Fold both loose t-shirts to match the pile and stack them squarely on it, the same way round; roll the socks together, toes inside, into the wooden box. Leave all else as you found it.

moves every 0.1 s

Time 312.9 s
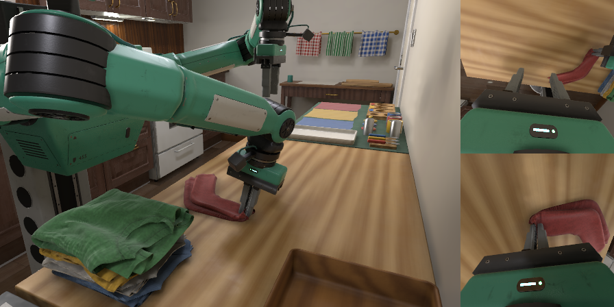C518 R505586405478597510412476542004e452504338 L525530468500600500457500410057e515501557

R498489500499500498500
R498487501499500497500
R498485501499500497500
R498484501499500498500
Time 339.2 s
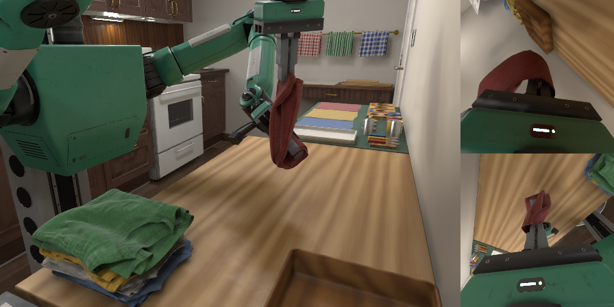C518 R523515401502599515405507470004e446479343 L530549397529527408565565540004e520483526

R499505500501500500500 L500499501507506478500e502505501
R499505499501500500500 L499499500507506478500e502504501
R499505499501500500500 L498499500507506479500e501502499
R499505499501500500500 L499499500507506480500e501502499
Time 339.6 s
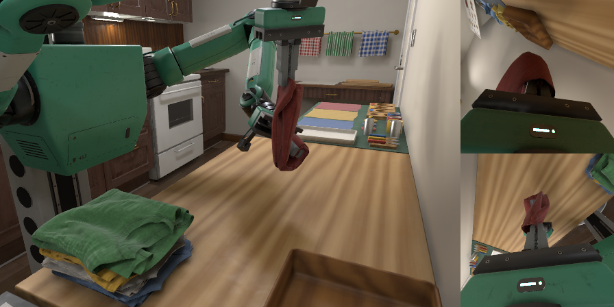C518 R524517401502599517405507471004e446481342 L530549397529528408585535538004e520484527

R498505499501500500500 L499499500506506481500
R498504499 L499499500505506482500e500499497
R498503499501500500500 L498499499505505484500e501501498
R498502499 L499499500505504486500e501503499
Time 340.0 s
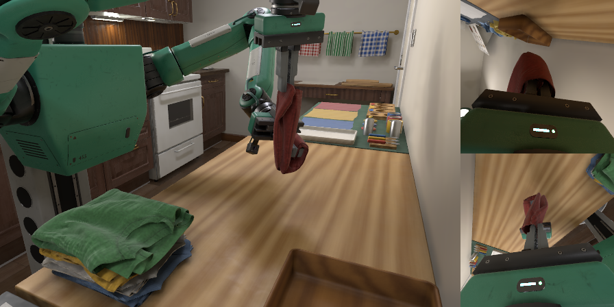C518 R523519401502598518405507471004e445482340 L530549397529527408594509532004e520484526

R499502499 L499499500504503488500e502505501
R499501500 L499499500502502493500
hold
hold
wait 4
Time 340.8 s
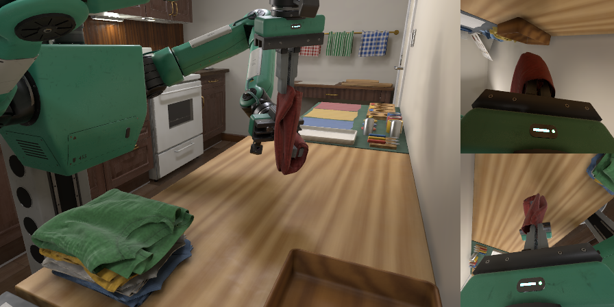C518 R523520401502598518405507471004e445483340 L531549397529527408595500530004e520485527

R502500501500500501500 L498499500501500499500
R505500502500499502500 L498499500501501497500
R506501502500499502500 L499499500501501496500
R506502502500500502500 L500499500501501496500
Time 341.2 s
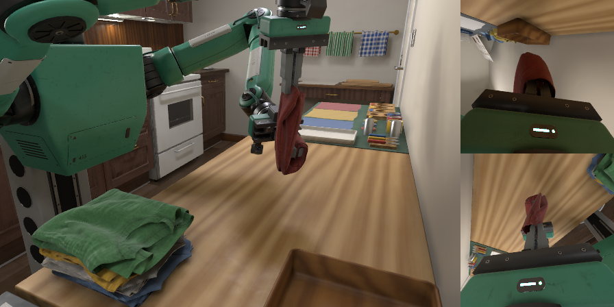C518 R526520401499598518405505470004e448483342 L530549397529527408596497529004e520484526

R507502503500499502500 L499499500502502495500
R507502503500499502500 L499499500502502495500e501503500
R507504503499499502500 L499499500502501495500e502506501
R508505503499499502500 L499499500502501494500
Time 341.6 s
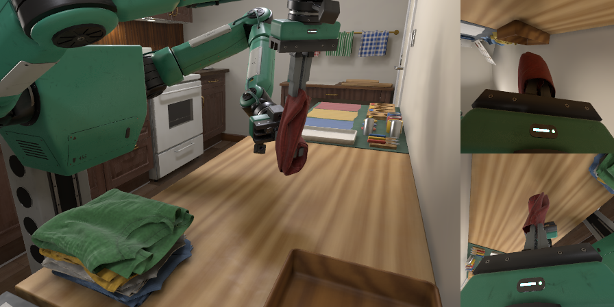C518 R529522403496598518405501470004e452484347 L531549397529528408596490527004e520484527

R509505504500499502500 L498499500502502494500
R508506504500499503500 L498499500502502494500
R507507505499499503500 L499499500502502493500e501503499
R508508505499499502500 L499499500502502493500
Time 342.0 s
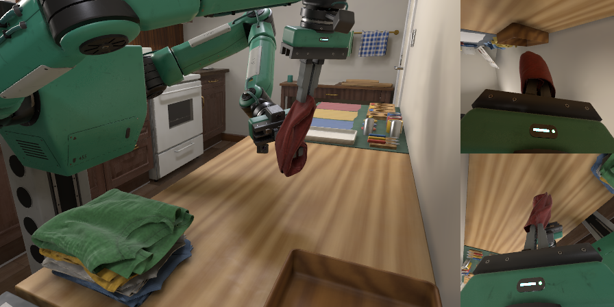C518 R533525404491598517405497468004e456487353 L530549397529528408595481525004e520483526

R507509505499499503500 L499499500502502493500e502504500
R506509504500499503500 L498499500502502493500
R506510504500499503500 L499499500502502494500
R505511504499500503500 L499499499502502494500
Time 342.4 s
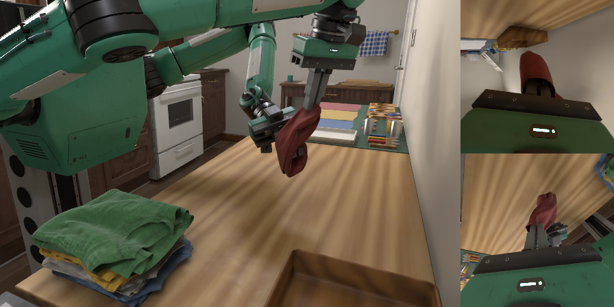C518 R538530407486598517406492467004e461490359 L530549397529527408593470521004e520483526

R504511504499500503500 L499499500502502493500e501502499
R503511504500499503500 L498499500502502493500e502504500
R502510503500499503500 L498499500502502494500e502505501
R501508502499499502500 L499499499502502494500
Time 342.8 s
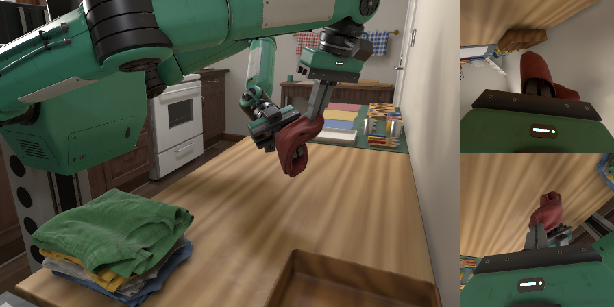C518 R540535409481597516407487467004e464493364 L530549397529527408590461517004e520484526

R499506500499499502500 L499499499502502494500e501503500
R498504500500499503500 L498499499502502494500e502504500
R497503500500499503500 L498499500502502494500e502505501
R497503499500499502500 L499499500502501494500e502504501
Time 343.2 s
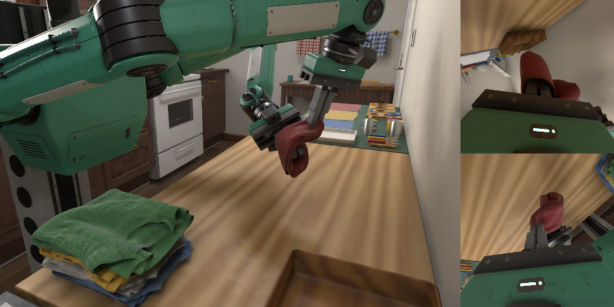C518 R540537409477596515408484465004e465495366 L530549397529527408587453513004e520484527

R497503499500500502500 L499499500502501495500
R497502499499500502500 L498498499502501496500
R497501499499499502500 L498498499501501496500
R497501499500499502500 L498499500501501496500
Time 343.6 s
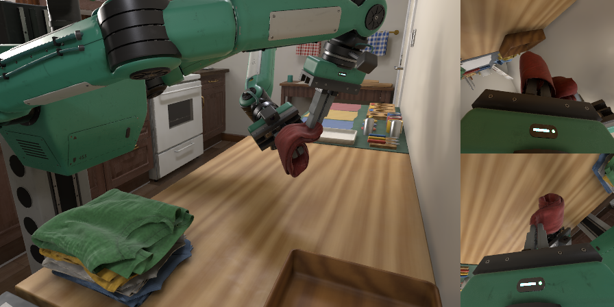C518 R539539409474596514408480465004e466496367 L530548397529527408584447511004e520484526

L499500500501501498500
R498499500
hold
hold
hold
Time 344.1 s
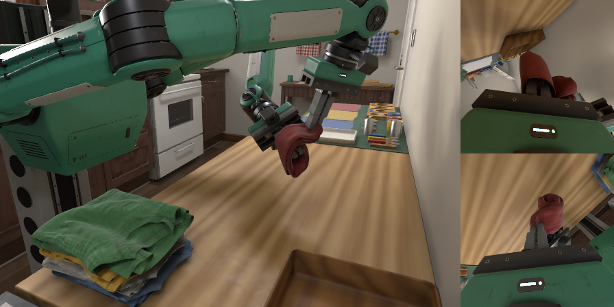C518 R539539409473595514409480465004e466496368 L531549397529528408583445510004e520483526

hold
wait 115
R499501501 L499499499499499503500
R500503501 L499499500497498508500
R500505502 L499499500496497511500
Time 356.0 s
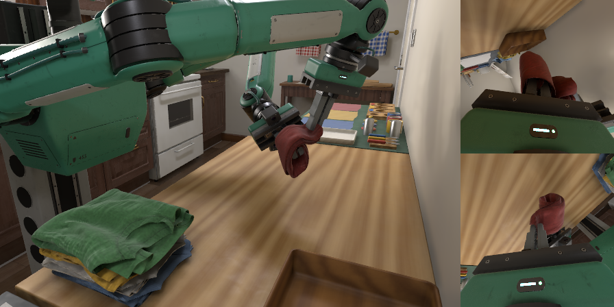C518 R540540409473595514409480465004e467497369 L531549397529528408587453513004e520485527

R500506502 L498498500496496512500
R499507502 L498499499496495513500
R499507501 L499499499495495515500
R498507502 L499499500495495516500
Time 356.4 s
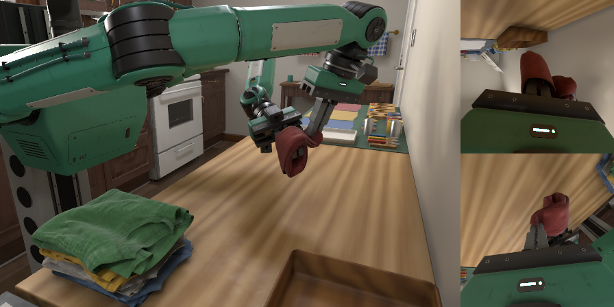C518 R540543410473595514409479465004e467498369 L530549397529528408593471521004e522489529

R498507502 L499499500495496516500
R497507502 L498499500494495516500
R497507501 L499499500495495515500
R497507501 L498499499495496514500
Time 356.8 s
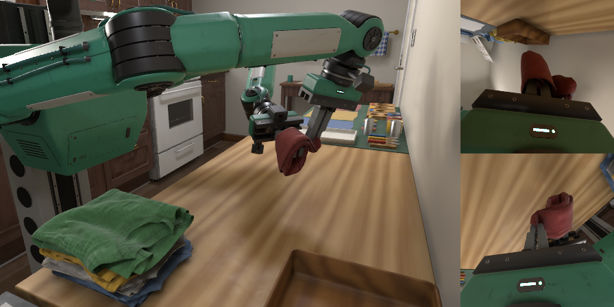C518 R540547411473595514409479465004e467500368 L531549397529528408595499530004e523494532

R496506501 L498499499495496513500
R496505501 L499499500496496512500
R497503500500500500510 L499499500497497509500
R498501500500500500506 L499499499498499505500
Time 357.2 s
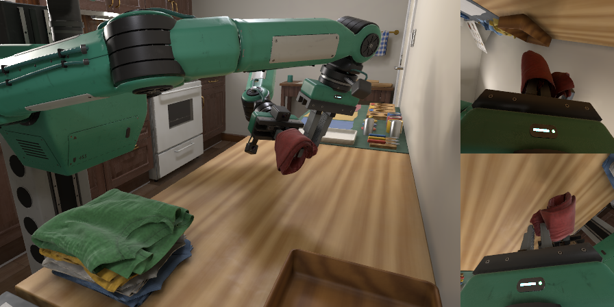C518 R539549412473595514409480465012e467501367 L530549397529527408593516534004e523498534

R500500501 L499499499500500502500
R502500501500500500507
R502499500500500500515 L498498500
R501499500
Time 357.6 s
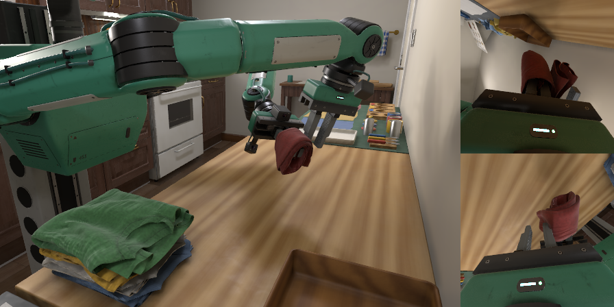C518 R540549412473595514409479465024e468502369 L531549397529528408592517534004e523498534

R501498500
R502494498
R502490497500500499504
R502488497
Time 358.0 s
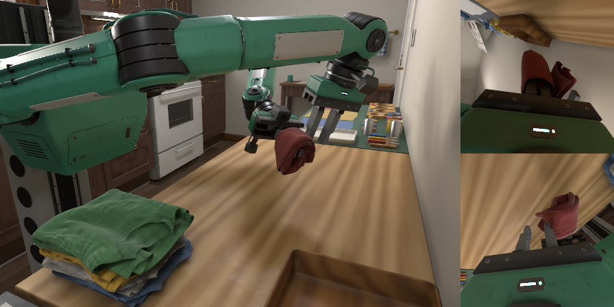C518 R542547411473595514409480465028e468501371 L531549397529528408592517534004e523498534

R502486496500500500500
R502485495
R501485494500500500505
R499485493
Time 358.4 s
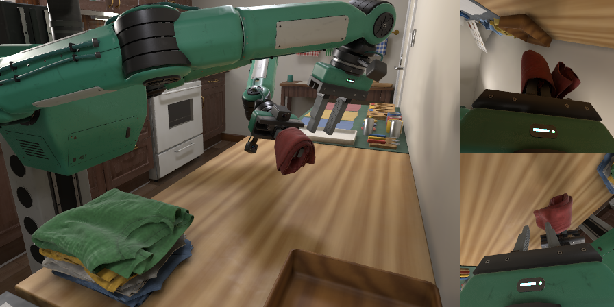C518 R543541409473595514409480465033e469499374 L531549397529528408592517534004e523498534

R498487493500500500503
R497489493
R496491493501500499514
R495493492503501498500
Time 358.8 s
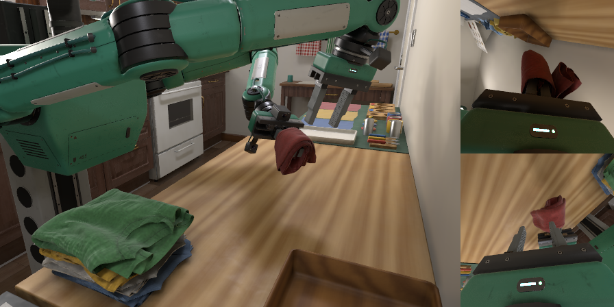C518 R543536406474595515408481465050e468496372 L531549397529528408592517534004e523498534

R493495491505502496513
R490496491506503495500e490497470
R488495491507503496512e487498469
R487496492507502496500
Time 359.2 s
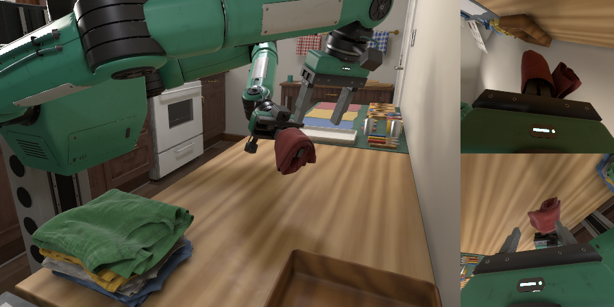C518 R540535403480595524406489467075e462495359 L530549397529528408592517534004e523498534

R488497492506502496510
R488498491506502497500
R487498492505502497507
R488498493504501497500
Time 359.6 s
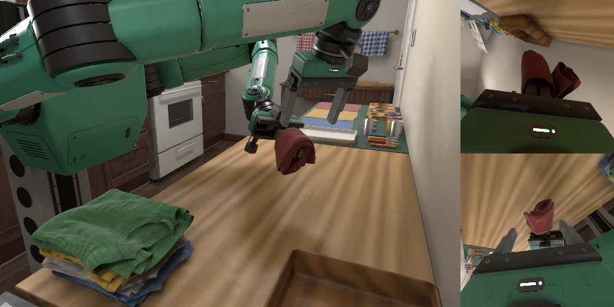C518 R534534399487594533405497469092e456496346 L531549397529528408592517534004e523498534

R490498494504501498500
R494499497
hold
hold
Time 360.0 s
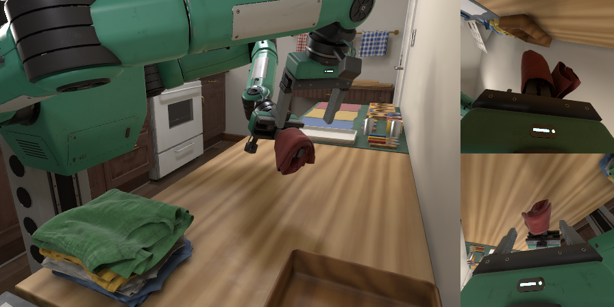C518 R532534398488593536405499470092e453497342 L530549397529528408592517534004e523498534

R498499500500500499500
R498499500
hold
R499501500500500500503
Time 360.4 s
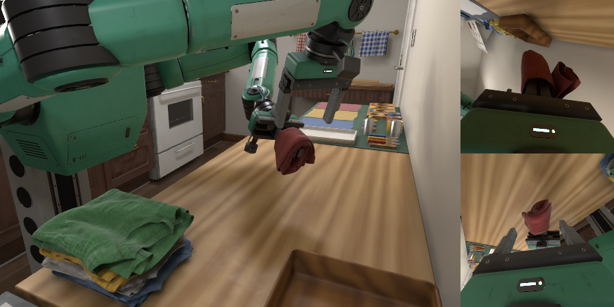C518 R532534398489593536405500470093e453497341 L530549397529528408592517534004e523498534

R500503502
R500505503500500500505
R500507503
R500508503500500500506
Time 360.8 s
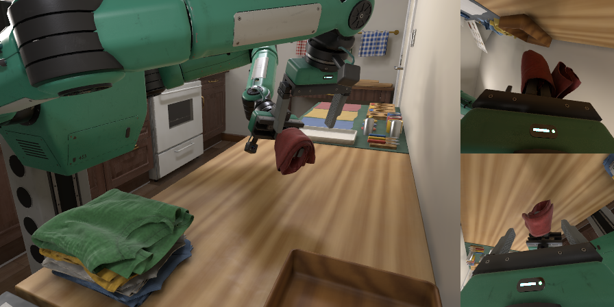C518 R533537399489593536405500470106e453498342 L530549397529528408592517534004e523498534

R500509504
R500510504
R500511504
R499512504
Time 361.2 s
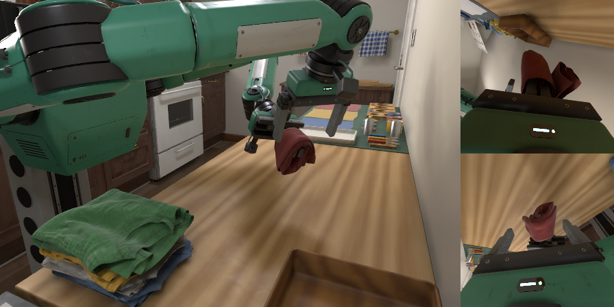C518 R533542401489593536405500470106e454500342 L530549397529528408592517534004e523498534

R498513505
R498513505
R498512504
R497512504
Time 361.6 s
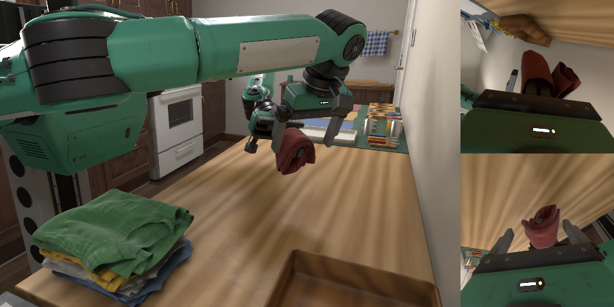C518 R533548403489593536405500470106e455503342 L530549397529528408592517534004e523498534

R496511503
R496510503e502503501
R496508503
R497505502500500500493
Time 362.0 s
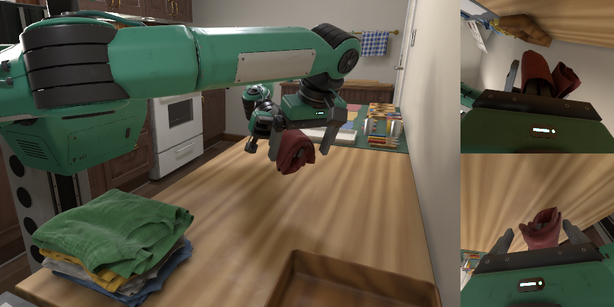C518 R532553405489593536405500470106e455505341 L530549397529528408592517534004e523498534

R497502500
R498500499500500500487
R497499499
R497499499500500500488
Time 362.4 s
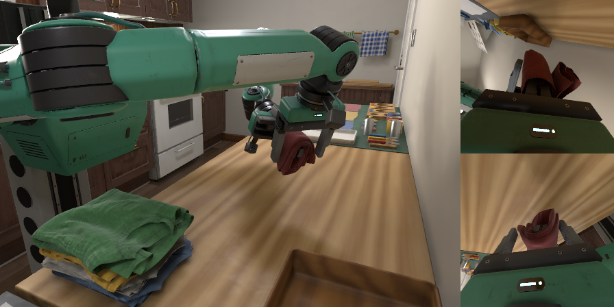C518 R531553404488593536405500470080e455505341 L530549397529528408592517534004e523498534

R497498499
R497498499500500500490
R497499500500500500490
R497499500500500500490 L499499500500500500510
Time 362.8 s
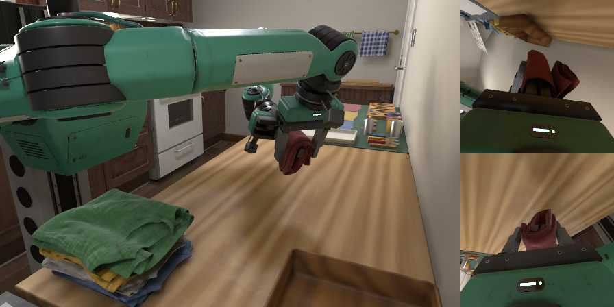C518 R531553404488593536405500470058e454505340 L530549397529528408592517534004e523498534

R497499499500500500490 L499499500500500500509
R497499499500500499490
hold
R499499500
